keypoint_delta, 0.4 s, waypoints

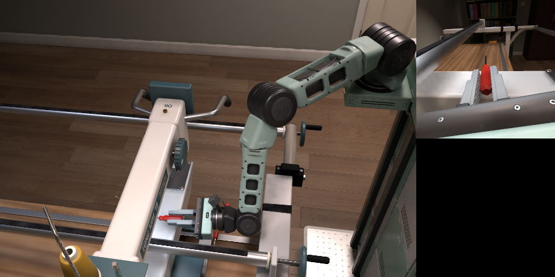R -151 1053 711, -99 7 9, 8 -18 98, 17. Camera 1275, -3 71 70, 100 4 0

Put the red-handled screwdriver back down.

R489519489502489515499503482
